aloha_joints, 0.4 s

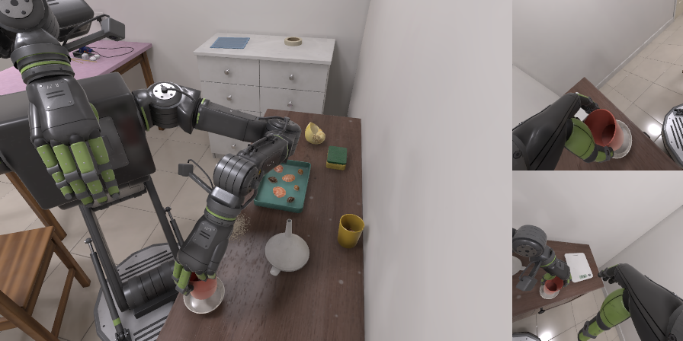R joints 138 12 -85 99 -78 95 -92, 359 42 376, 0 0 -100, 100 0 0, 96, tips 15 -12 123, 21 106 124, 4 106 125, -13 107 122, -28 104 102. L joints 67 51 -57 112 91 -73 -1, 433 128 125, -12 -6 -99, -50 86 0, 63, tips 15 -5 125, 24 -83 126, 6 -82 125, -10 -43 56, -22 -42 51. Torso joints 337. Camera 777 79 660, -67 37 -65, 50 86 -2
[1.177, 0.887, -0.990, 1.954, 1.588, -1.271, -0.024, 0.66, 0.015, -0.005, 0.125, 0.024, -0.083, 0.126, 0.006, -0.082, 0.125, -0.010, -0.043, 0.056, -0.022, -0.042, 0.051, 2.410, 0.206, -1.483, 1.731, -1.364, 1.665, -1.600, 1.00, 0.015, -0.012, 0.123, 0.021, 0.106, 0.124, 0.004, 0.106, 0.125, -0.013, 0.107, 0.122, -0.028, 0.104, 0.102, 0.337]

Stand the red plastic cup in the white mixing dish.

[1.126, 0.896, -1.002, 1.955, 1.555, -1.229, -0.051, 0.50, 0.015, -0.016, 0.125, 0.024, -0.077, 0.125, 0.006, -0.076, 0.124, -0.010, -0.043, 0.056, -0.022, -0.042, 0.051, 2.409, 0.207, -1.484, 1.730, -1.364, 1.664, -1.602, 1.00, 0.015, -0.012, 0.123, 0.021, 0.106, 0.124, 0.004, 0.106, 0.125, -0.013, 0.107, 0.122, -0.028, 0.104, 0.102, 0.337]
